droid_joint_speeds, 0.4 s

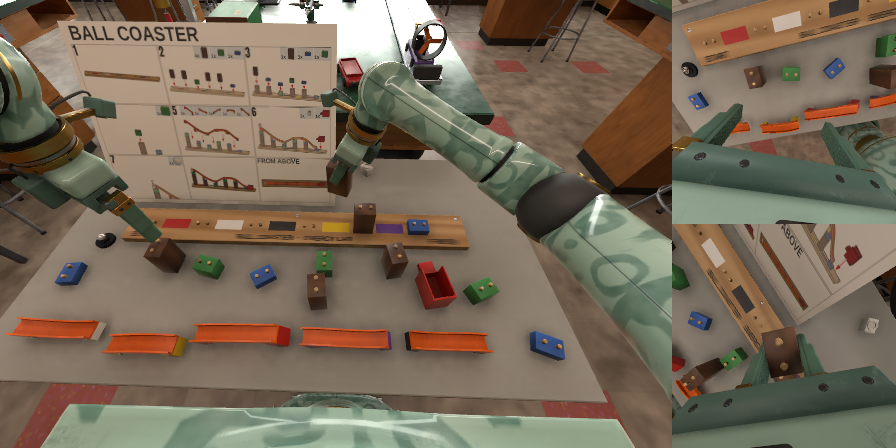R joints 77 12 -63 75 98 -100 17, 583 4 928, 13 33 -93, 93 -36 1, 36. L joints 101 76 -83 126 136 -119 65, 385 334 1008, 0 0 -100, -43 -90 0, 110. Torso joints 294. Base. Head 1 54. Camera 157 2 1320, 59 1 -81, 2 -100 0

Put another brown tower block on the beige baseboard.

[-0.08, -0.35, -0.06, -0.24, 0.03, 0.01, -0.57, 0.80, 0.00, 0.00, 0.00, 0.00, 0.00, 0.00, 0.00, 0.00, 0.000, 0.000, 0.000, 0.000, 0.00, 0.00]
